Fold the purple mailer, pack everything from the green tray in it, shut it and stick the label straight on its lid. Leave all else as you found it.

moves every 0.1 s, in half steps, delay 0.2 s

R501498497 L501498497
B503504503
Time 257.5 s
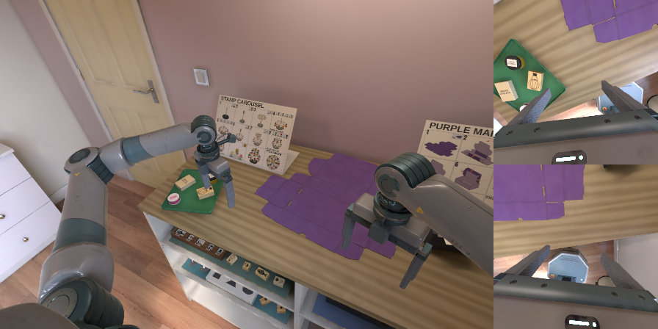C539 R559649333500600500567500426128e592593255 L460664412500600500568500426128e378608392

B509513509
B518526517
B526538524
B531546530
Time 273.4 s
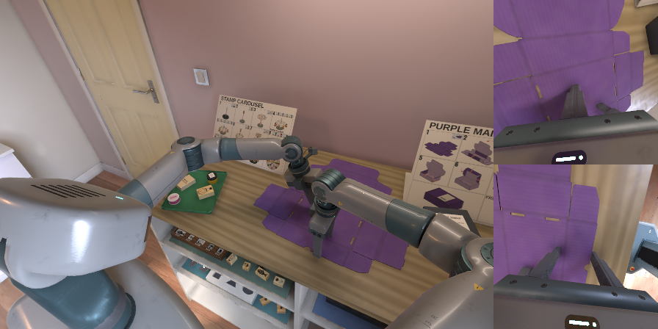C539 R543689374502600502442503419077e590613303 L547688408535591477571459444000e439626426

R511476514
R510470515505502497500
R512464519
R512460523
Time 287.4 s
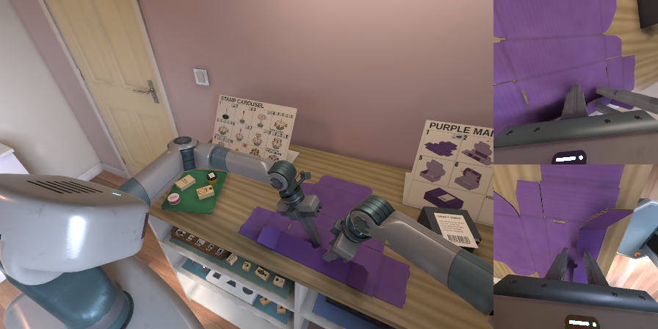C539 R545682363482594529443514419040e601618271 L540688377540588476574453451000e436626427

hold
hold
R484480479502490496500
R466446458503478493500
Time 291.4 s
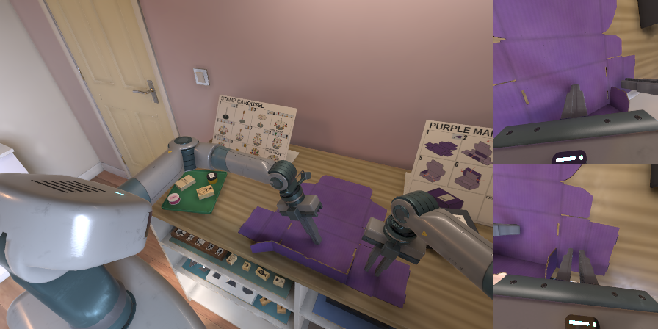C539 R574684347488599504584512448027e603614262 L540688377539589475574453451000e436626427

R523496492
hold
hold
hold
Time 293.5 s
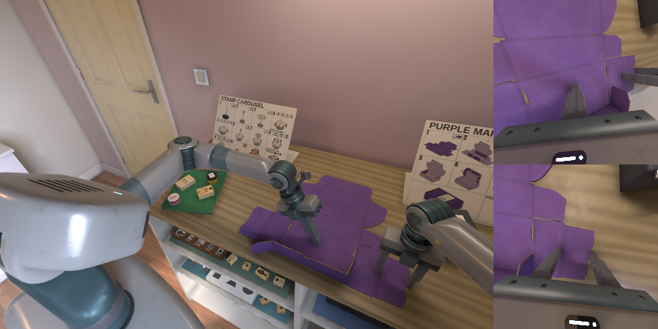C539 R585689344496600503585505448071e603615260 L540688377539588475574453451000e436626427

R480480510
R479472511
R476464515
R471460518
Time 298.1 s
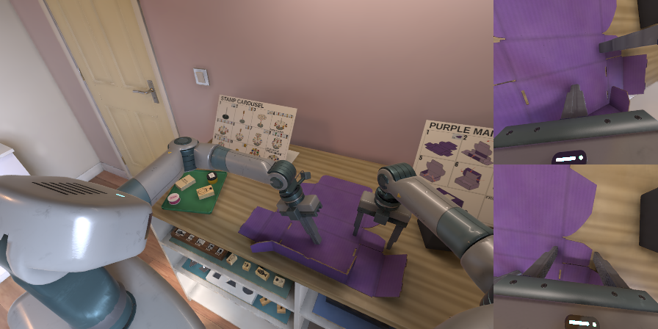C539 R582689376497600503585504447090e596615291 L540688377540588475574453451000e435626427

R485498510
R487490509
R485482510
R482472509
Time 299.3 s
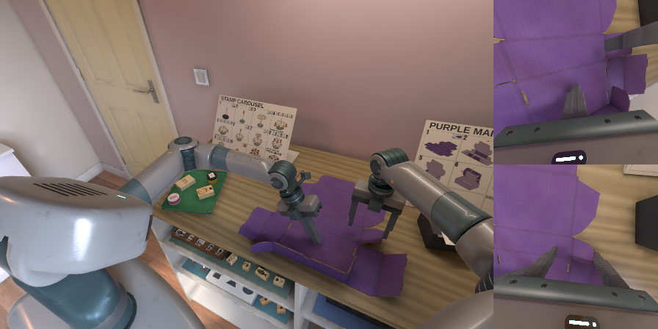C539 R577678379499600502585502447091e594609295 L540688377539589475574453451000e435626427

R447492532
R453502527503500508491
R458516524
R460528523503500508480
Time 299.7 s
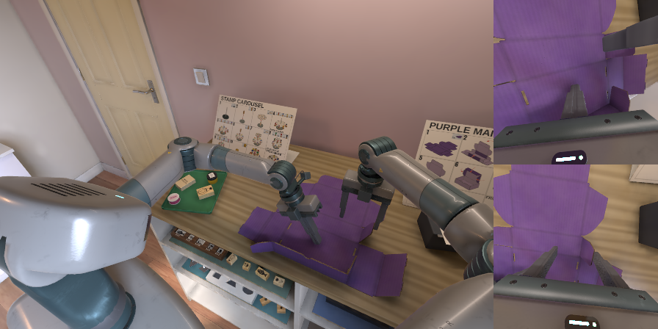C539 R570672384500600502585501447090e591606300 L540688377540588475574453451000e435626427

R464546521
R470562517502500506487
R482576509
R490564506502500503493
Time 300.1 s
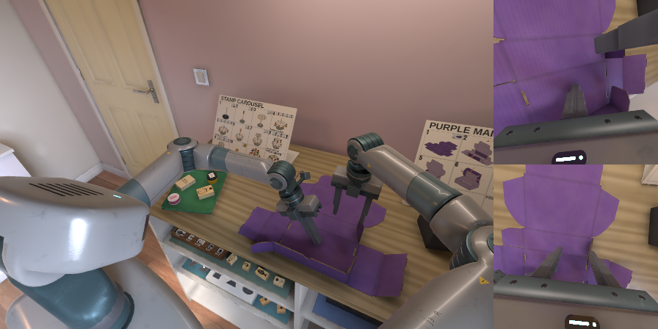C539 R564672388498600502585503448069e588606305 L540688377540588475573453452000e435627427

R492548505
R492540505503500501500
R495532503
R497524502
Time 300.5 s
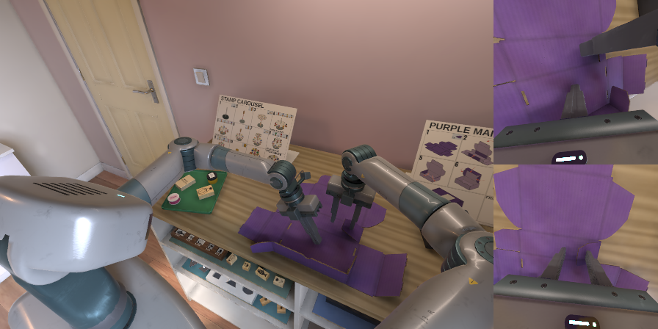C539 R561683389497600502585504447050e588613306 L540688377540588475574453452000e435626427

R498516501
hold
hold
L498530494
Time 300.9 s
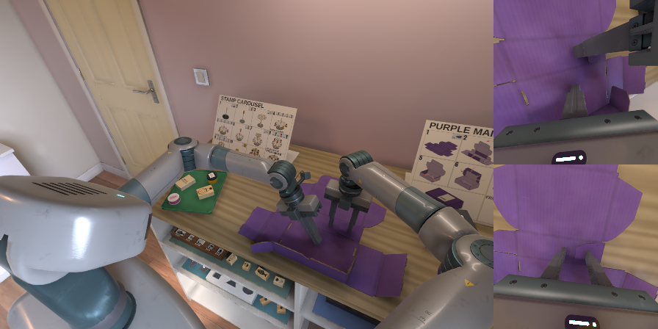C539 R561687389497600503585504447050e588615306 L540688377540588475574453451000e435626427

R502508503 L503520498
R511508521 L512518516
R522506543 L524518537
R530506559 L531518556
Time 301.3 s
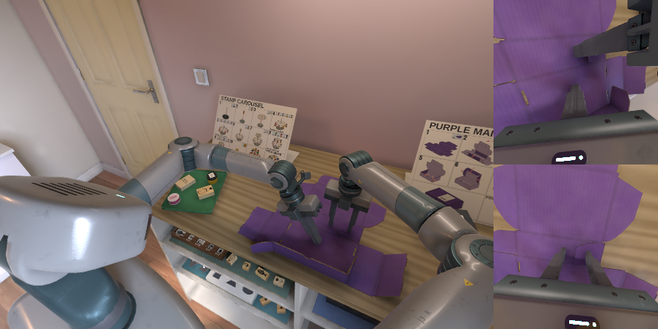C539 R561687390497600502585504447050e588615307 L540688377539589475574453451000e436626427

R533508567 L533520567e515504493
R534508571 L534520571e521502492
R533508567 L531520568
R523508547 L521520548
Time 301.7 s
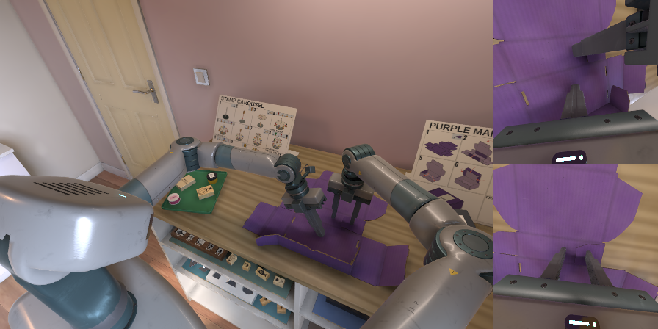C539 R565687398497600502585504447050e584615312 L545688385539589474574454451000e437626427

R512508526 L512520526
hold
hold
hold
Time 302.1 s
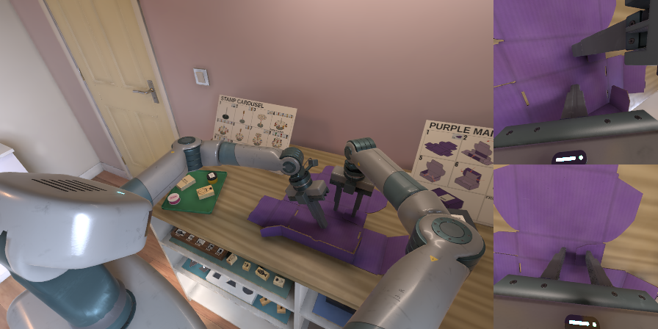C539 R569687405497600502585504447050e579615319 L548688392539589474574453451000e439625426

R520474487
R542438473
R561404461
R556394455502500503500 L493512497
R517416456508500512500 L479480497
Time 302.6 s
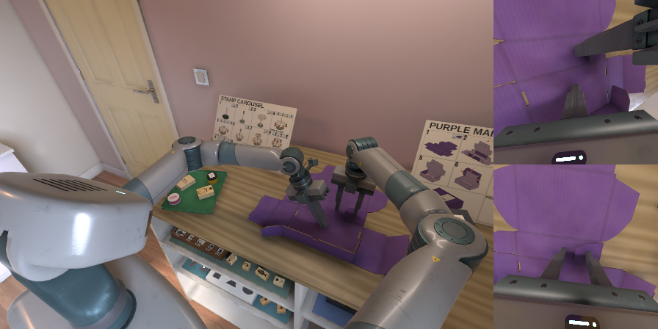C539 R571684404497600502585504447050e580613317 L548688392539588474574453451000e439625426

R471450462513498525484 L458442498
R426478466519498533500 L431408496
R401494468522498538469 L409390494501500502500
R393506466523498540500 L388404481503500505500e419440526
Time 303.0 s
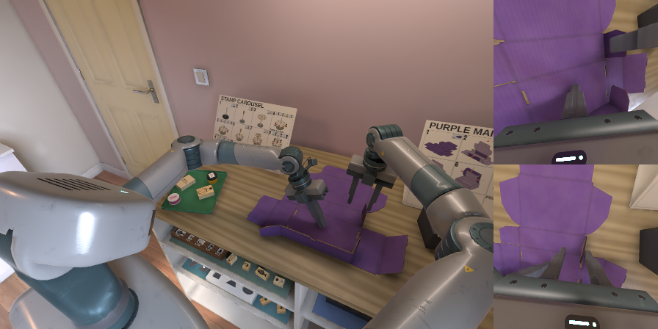C539 R576671398492599506585510448047e586607309 L546686392538589475574454451000e437624427

R399522465522498538484 L378426469505500508500e423444521
R416552461517498530500 L373454453507498515500e434448516
R434580457e514556463 L370476441509498518500e447456510
R456588464e509558466 L369492432511496521500
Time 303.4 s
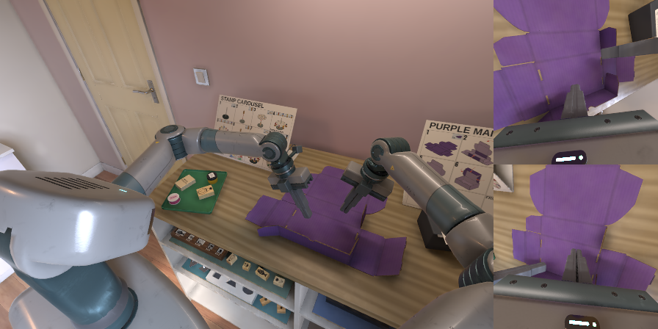C539 R561671393473595517581532451000e593614297 L532671390537590477575456451000e425615431

R475582476e502552480 L373506431511496521500
R487574487e498548489 L396542448511496521500
R495564496e494540499 L423574473510496520500
R499546498 L449578516509498518500
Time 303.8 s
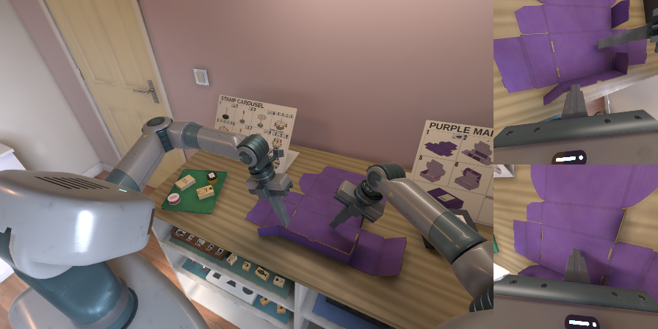C539 R553683388465591521579540453000e595623290 L512668381529594482580466450000e418608432

L469560555510498515500
R501530497 L492538584
L517526594
L545520585e515504498
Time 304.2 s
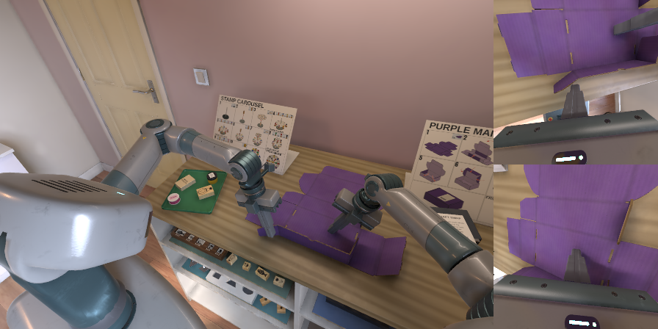C539 R552688387465591522578542454000e595626290 L502678380521597488583476450000e416611432

L569518567501500502500
L586516538
L595514508
L593514471498500501500
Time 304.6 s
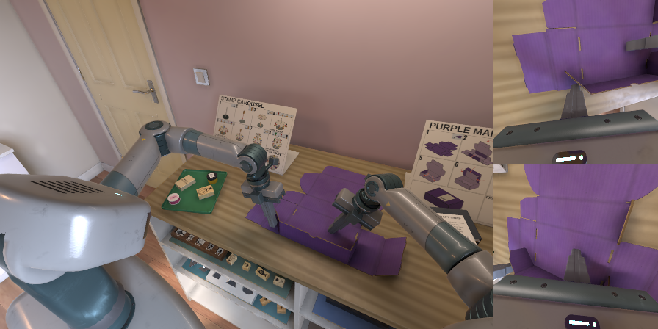C539 R552688387465591522578542453000e595627290 L506682393518598489584479450000e416612432

L585514443495500503500
L564512429493502504500
L541510426490502504500
L522506446492502503500
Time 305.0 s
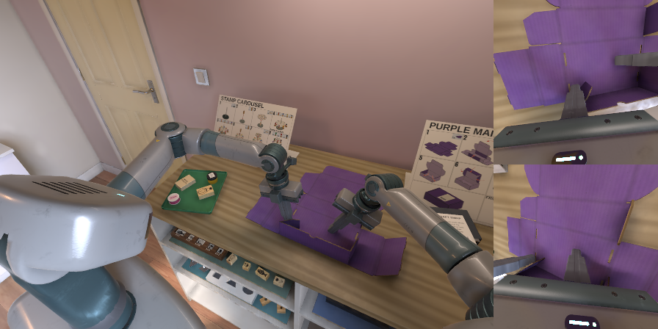C539 R553688387464591522578542453000e595627290 L520684392516598488584480450000e430614430

L507502477
L488500529498500501500
L468498580e449494516
L442498606505500504500e430488521
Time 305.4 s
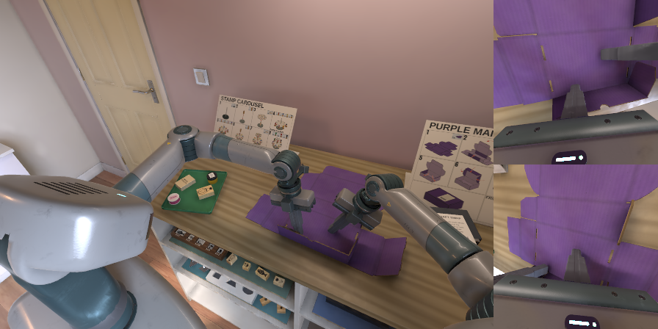C539 R553688387464591522578542453000e595627290 L526686383514598484584480450000e438616427

L420494613510500508500e421478522
L405492608514500510500e416476521
L401486606516498511527e416472518
L399480605518498513500e419470514
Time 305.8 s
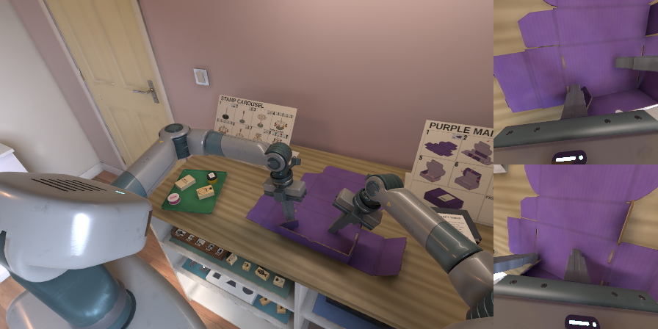C539 R553688387464591522578542453000e595626290 L519685396513598486584482450000e429614430

L404478599516498511540e419474511
L428482572513500509540e447478506
L458490541506500506520e469490503
hold
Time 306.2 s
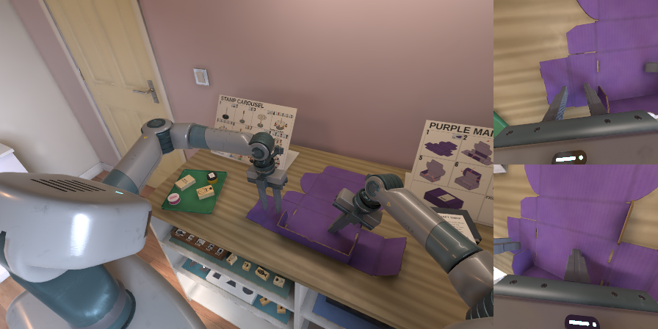C539 R553688387464591522578542453000e595627290 L505683410508599493585490449042e416610433

hold
hold
hold
hold
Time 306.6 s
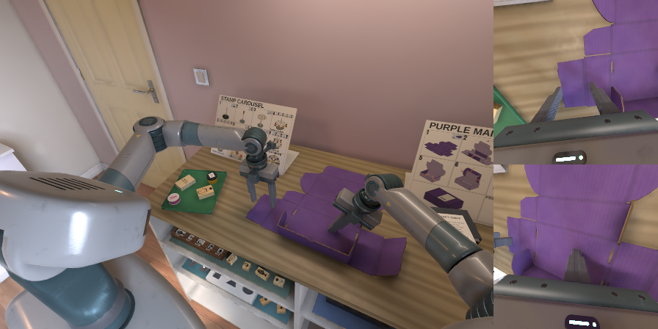C539 R553688387464591522578542453000e595626290 L498681417505600497586494449070e411608433

R498534494 L496512509502504499500
R498538494 L490526518502508499500
L489540519
R498538497 L493546512
R496538498 L496538505
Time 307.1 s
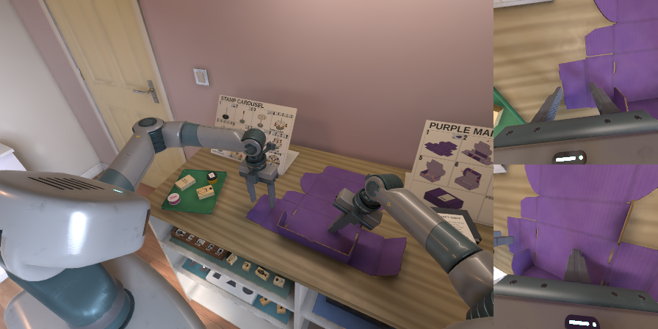C539 R553688387464591522578542454000e595626290 L497684418505600497585494447070e410609433

R494538499 L503522501
L512510492
L524504485
L525502484
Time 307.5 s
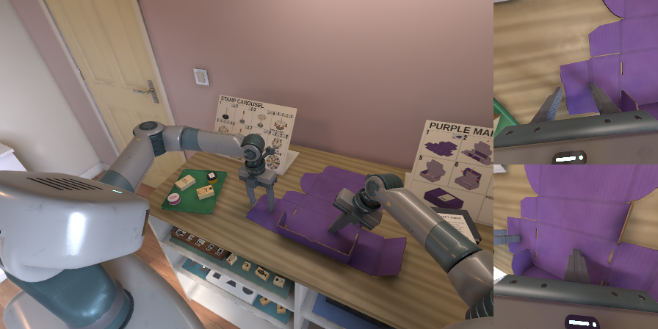C539 R553688387464591522578542453000e595626290 L496689419505600497584494446070e410612433

L523500488
L519496488
R493538500 L517488489
L517480489
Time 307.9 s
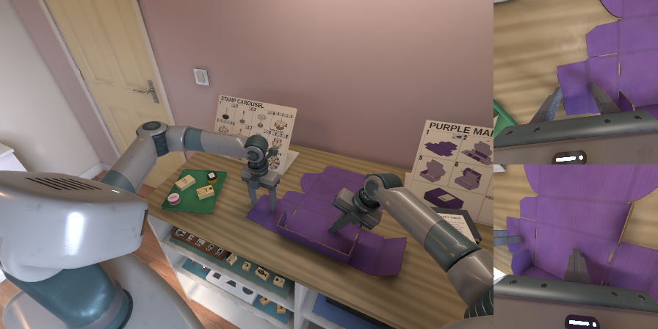C539 R553688388465591522578541453000e595626290 L498689418504600498584496446072e413612433

L519470488
R492538498 L522464486
L525458484
L529456482e519476497
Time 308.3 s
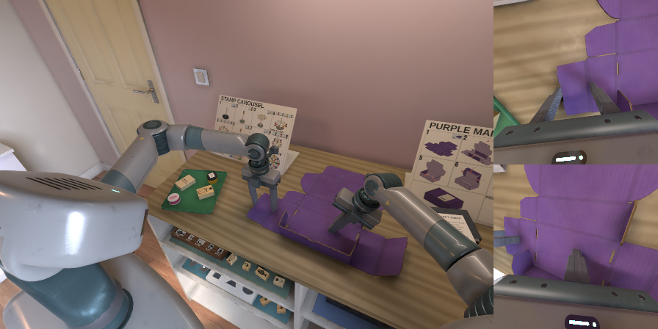C539 R553688388465591521578541453000e595626290 L499686418503600499584497446072e414611433

L532456480e524476497
L537458476e530478495
L544462472e536478494
L551470468e542484492
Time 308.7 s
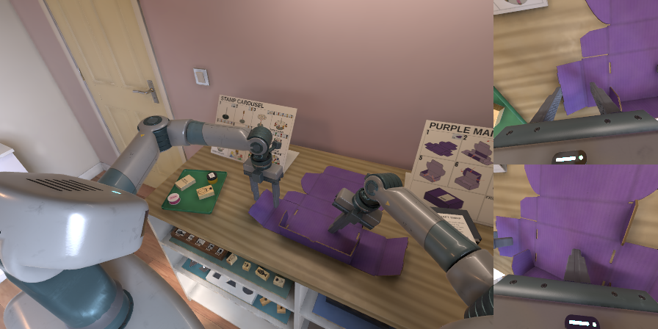C539 R553688388465591522578541453000e595626290 L501679416503600499584497446071e416607432

L554478466497502495500e542490492
L549488469
L540498474
hold
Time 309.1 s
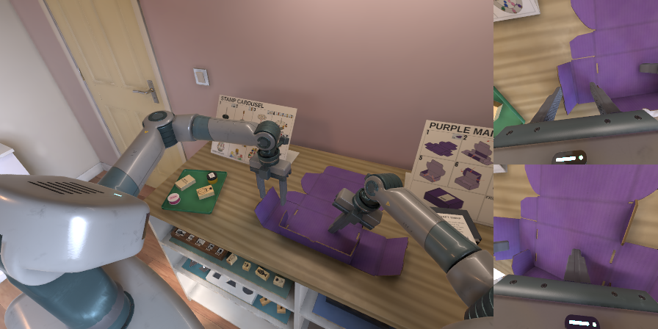C539 R553688388465591522578541453000e595627290 L508673412503600499584497446071e422603431

hold
hold
hold
L503510498
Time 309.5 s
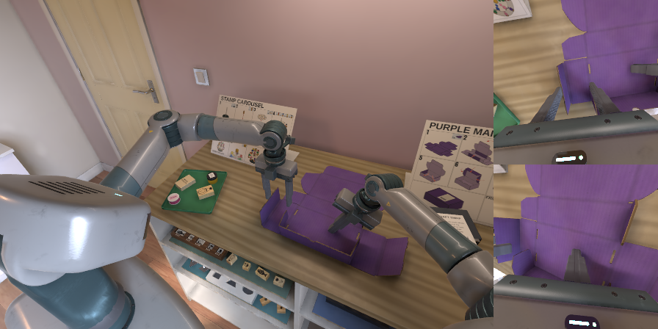C539 R553688388465591522578542454000e595627290 L511672410503600498584496446070e427603430

hold
L502510506
L498504537
L499496572
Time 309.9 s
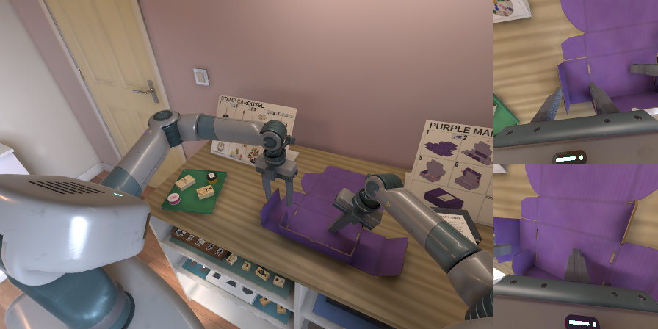C539 R553688388465591522578541454000e595627290 L512672410504600498584496446070e427603430

L521488596
L548480598
L578492578500500500500
L596516557501500502517
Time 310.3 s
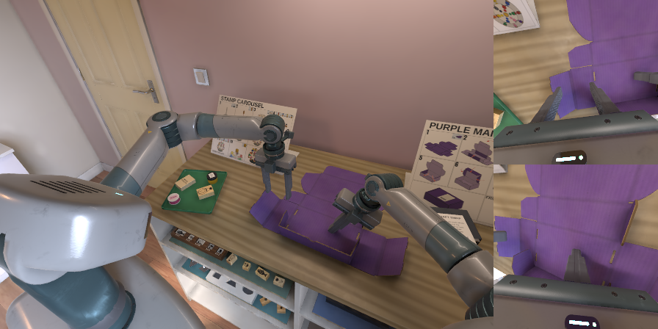C539 R553688388465591522578541454000e595627290 L513672420504600497584495446070e425603431

L586552535e592524472
L565576520503498501518
L538568511
L518544505
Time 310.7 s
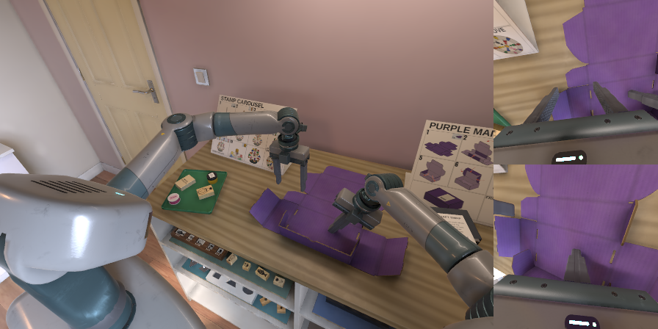C539 R553688388465591522578542454000e595627290 L526675428503600497584495446090e437605428

L507520503502500499500
hold
hold
hold
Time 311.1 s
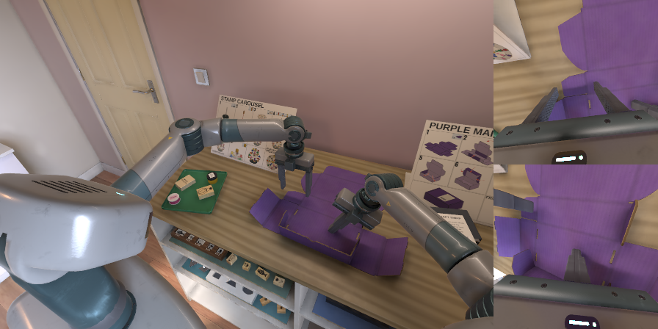C539 R553688388465591522578541454000e595627290 L529681429504600498584496446090e442609426

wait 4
L498516501
L497532502
L496544500
L496546500
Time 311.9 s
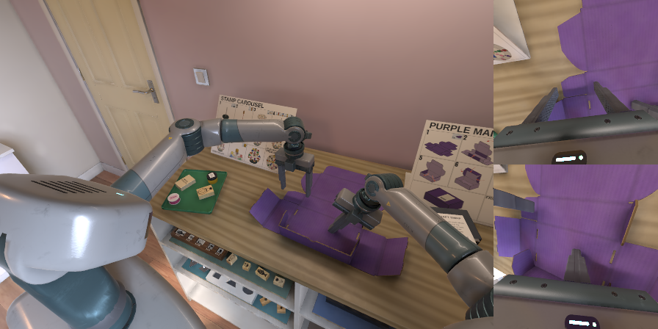C539 R553688388465591522578542454000e595627290 L529682429504600498584496446090e442609426

L497536499
L502520499
L510508494
L520504487
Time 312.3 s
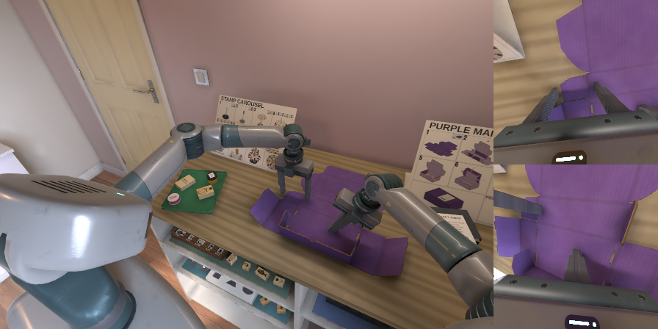C539 R553688388465591522578542454000e595627290 L528689429504600498584496446090e441613426

L522504486
L520502487
L513498491
L512490492
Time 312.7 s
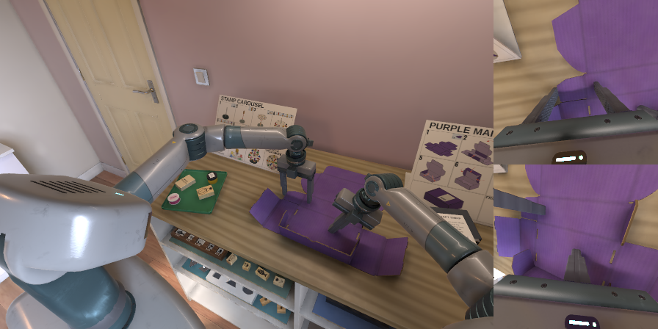C539 R553688388465591522578541454000e595627290 L530689428503600499584497446091e444613425

L512480492
L512472490
L516464488
L519460485
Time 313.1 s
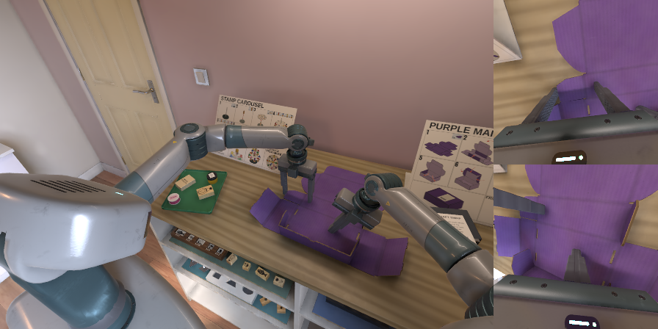C539 R553688388465591522578541453000e595627290 L531688428503600499584497446091e445613425

Re494518506 L526456481e521474492
L530458476
L533460474
L540464470
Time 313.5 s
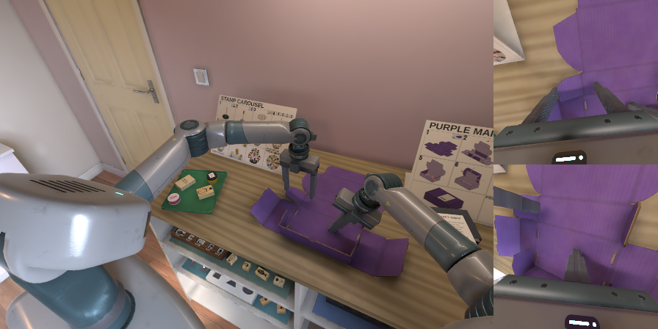C539 R553688388465591522578541453000e595627290 L533681427502600499584497446091e446610424

L547472465
L550480463
L548490464
L543500468495500496490
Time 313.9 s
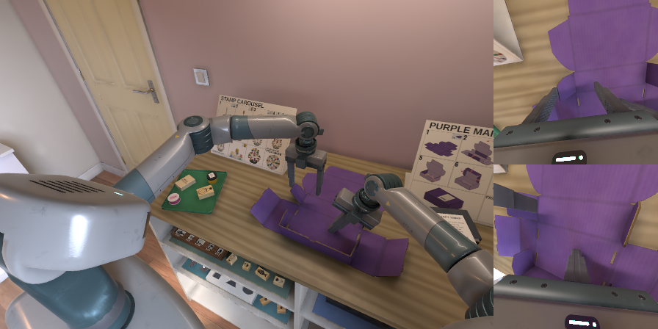C539 R553688388465591522578541454000e595626290 L537675425502600500584498446091e451605422

L540512470
L538526471495500496479
L535546473
L529562479495500496487
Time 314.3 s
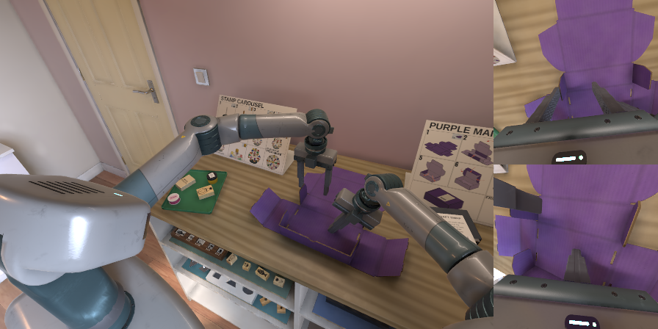C539 R553688388465591522578542454000e595627290 L543672420502600500584498446081e457604418

L517578486
L511568495498500497494e505534497
L508548495
L507540496
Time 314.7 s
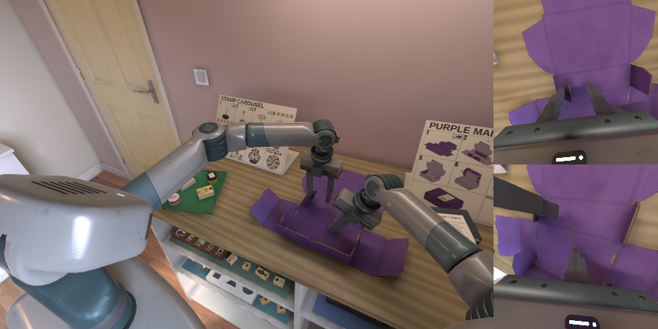C539 R553688388464591522578542454000e595627290 L548680416502600498584497445051e462609416

L505534497
L503526498
hold
L500508500
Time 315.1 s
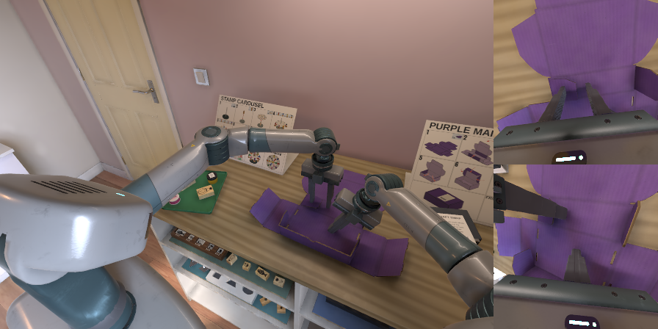C539 R553688388465591522578542454000e595627290 L550686416503600498584497445051e463612415

L500506500499500498500
hold
hold
hold
R497540499 L479468516
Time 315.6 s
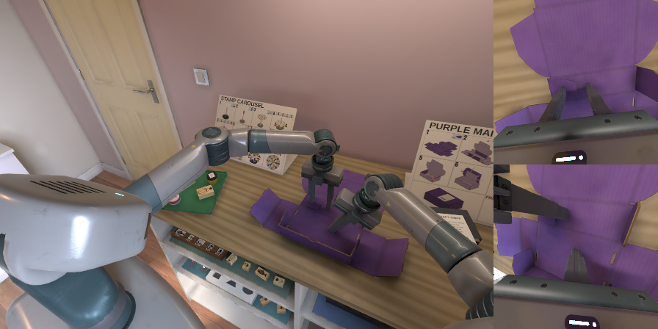C539 R553688388465591522578542454000e595627290 L550687416503600498584496445051e463612415

R502544499 L458430531
L443398548502500499500
R503544501 L438394556506500498500
L453426561516500495500e445450528
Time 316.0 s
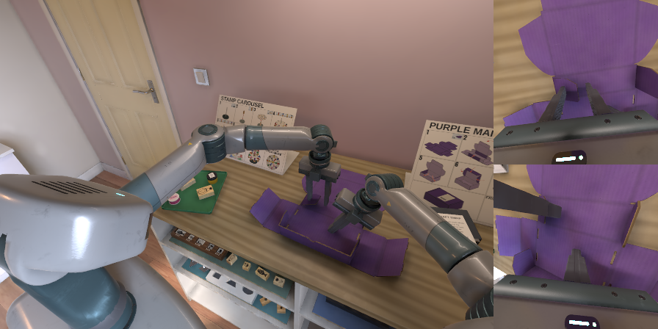C539 R553688388464591522578542454000e595627290 L546681418504600498584496445051e460611417

L470468562526500493500e455466522
L485520547525500494500e471492514
L493554530
L498554515
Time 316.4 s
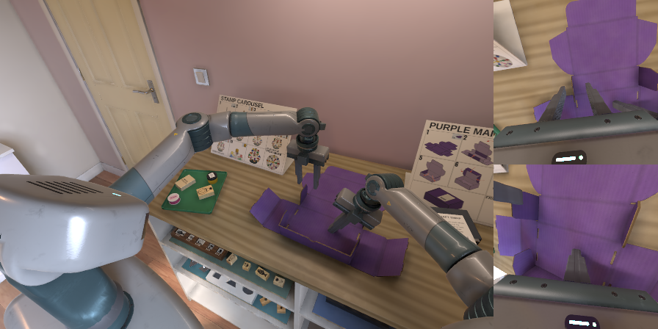C539 R553688388464591522578542454000e594627290 L539670426506600505584498445051e451603422

L500538507
hold
L501508502500500500486
hold
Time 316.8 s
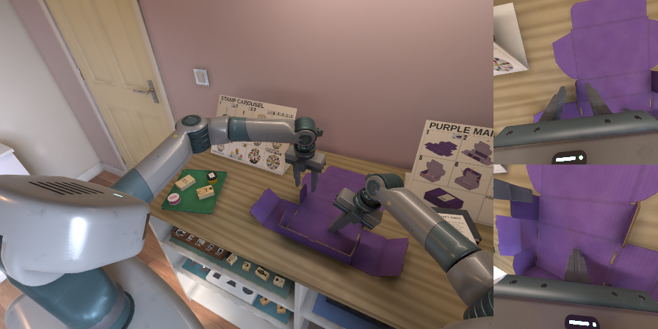C539 R553688388463591522578542454000e594627291 L538678429507599512584500445051e449605423

hold
hold
L501500502500500500464
hold
